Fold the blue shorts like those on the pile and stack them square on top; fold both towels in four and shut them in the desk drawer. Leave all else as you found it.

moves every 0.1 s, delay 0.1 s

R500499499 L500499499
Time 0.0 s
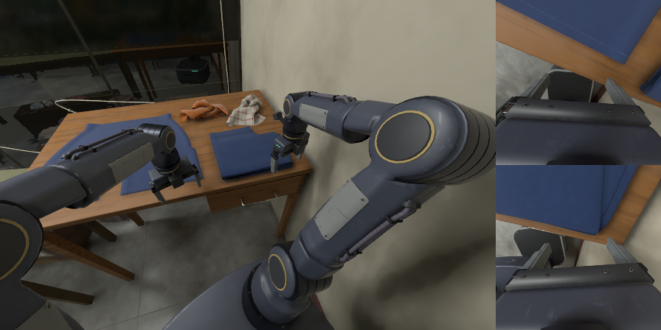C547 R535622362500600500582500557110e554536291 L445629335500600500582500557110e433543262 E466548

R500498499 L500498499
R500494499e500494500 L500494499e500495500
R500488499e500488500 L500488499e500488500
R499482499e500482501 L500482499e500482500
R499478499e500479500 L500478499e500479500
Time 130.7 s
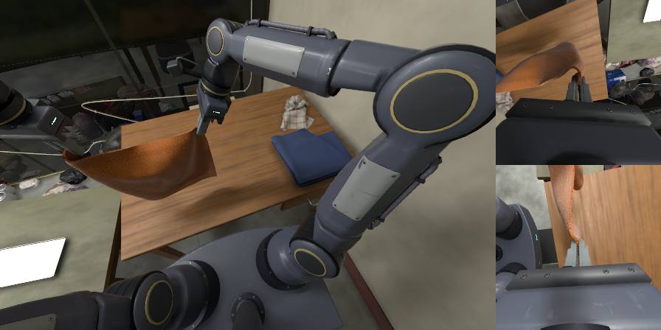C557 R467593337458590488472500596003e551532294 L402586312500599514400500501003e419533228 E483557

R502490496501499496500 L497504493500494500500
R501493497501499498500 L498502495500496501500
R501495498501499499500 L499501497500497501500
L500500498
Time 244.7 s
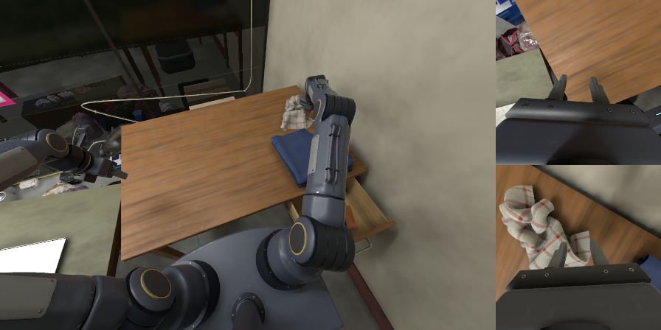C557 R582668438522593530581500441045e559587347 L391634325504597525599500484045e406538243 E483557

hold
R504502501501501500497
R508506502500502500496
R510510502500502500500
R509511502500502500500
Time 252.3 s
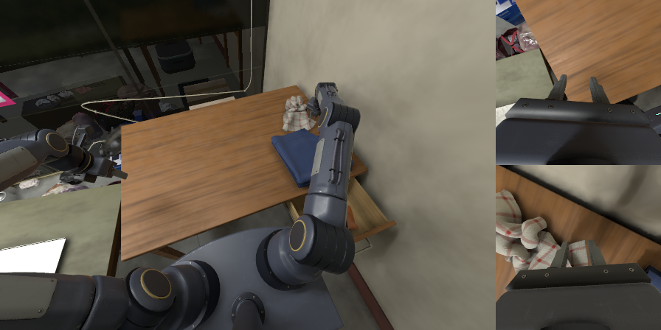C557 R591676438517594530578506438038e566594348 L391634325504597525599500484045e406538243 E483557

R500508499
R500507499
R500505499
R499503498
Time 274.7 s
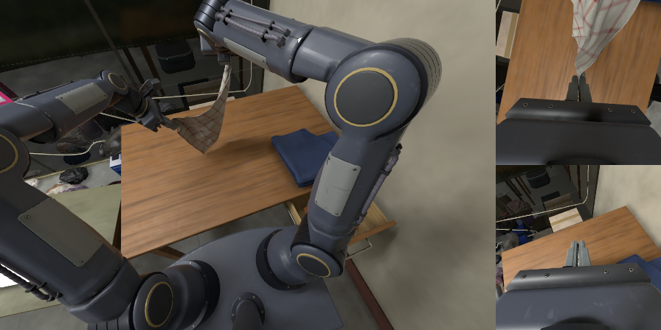C557 R484575398496567574600500506003e539533297 L432622370536589529549509413002e415545278 E483557

R503515493497493500500 L482480492498502508500
R502516492497492500500 L482480492498502508500
R503516493497492499500 L482481492498501508500e507495496
R503516493496493499500 L483481493498501508500
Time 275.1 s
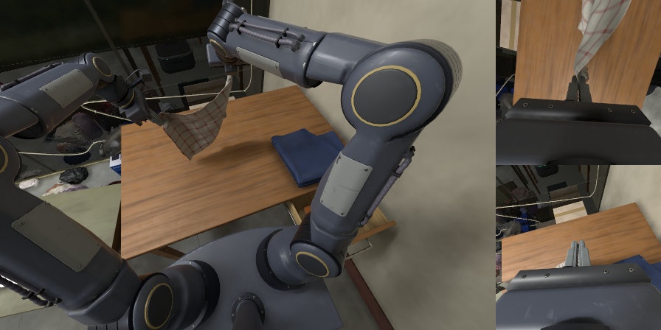C557 R485583396488570570599500517003e543532296 L424614366526593526545512412002e416542275 E483557

R503516493496493500500 L484480493498502508500
R503514493497493500500 L485481493499502507500
R503514493497493499500 L486482494499502507500
R502513494497494499500 L488484494499502506500
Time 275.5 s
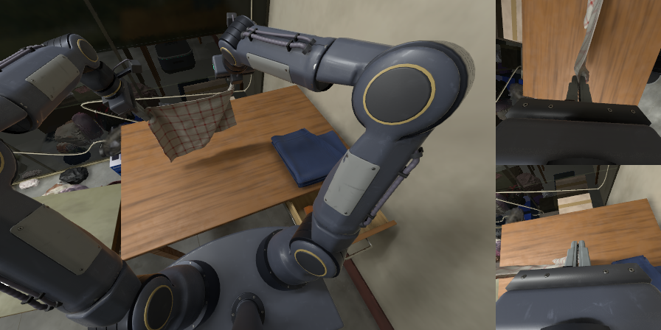C557 R486589393481574565596500527003e547532296 L416605364516596523542515410002e418540273 E483557

R502511495498495499500 L489486495499502506500
R502509495499496499500 L491488496499501505500
R502507495499497500500 L493490496500501504500
R502505497499498500500 L495493497
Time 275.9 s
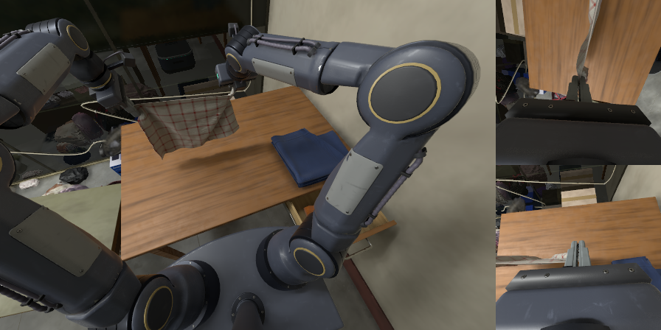C557 R486594391478576561594500534003e549533297 L412600362509597521538516409002e419539272 E483557

R501503498499498500500 L497495498500500502500
hold
R501500499
L500499498
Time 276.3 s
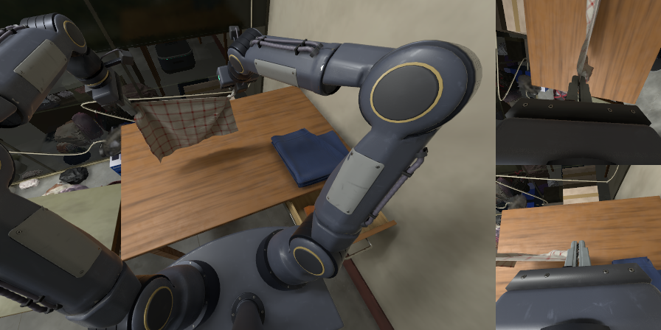C557 R486596391477577560593500536003e550533297 L411598362506598521538517409002e420539272 E483557

hold
hold
hold
R500499499
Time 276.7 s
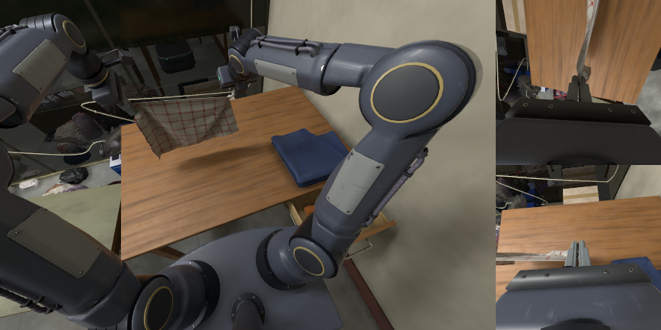C557 R487596391477577560593500536003e550533297 L411598362506598521538517409002e420539271 E483557

hold
hold
R500500499
hold
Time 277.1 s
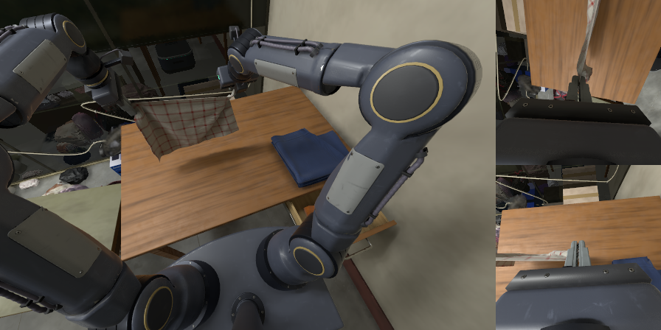C557 R486596391477577560593500536003e550533297 L411598362506598521538517409002e420539271 E483557

hold
hold
hold
hold
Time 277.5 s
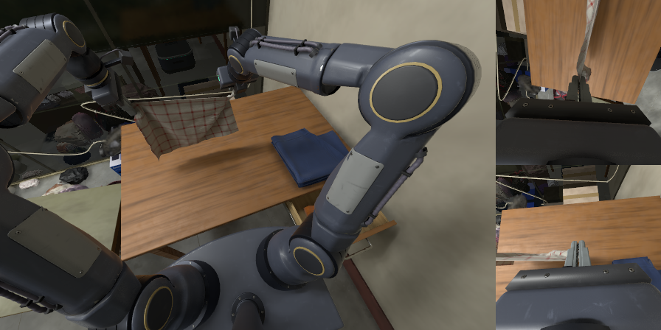C557 R486596391477577560593500536003e550533297 L411598362506598521538517409002e420539271 E483557

hold
hold
hold
hold
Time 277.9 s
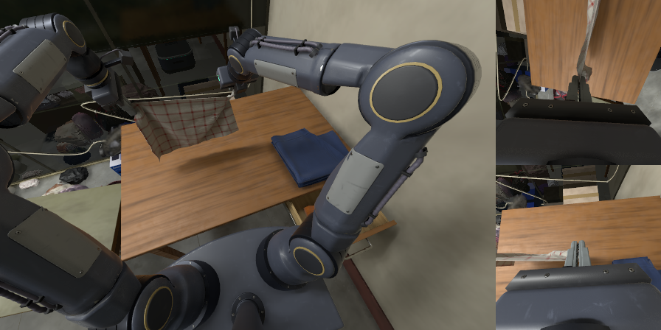C557 R486596391477577560593500536003e550533297 L411598362506598521538517409002e420539271 E483557

hold
hold
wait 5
R500501498 L501498500
R498504498501499500500 L501496500501500500500
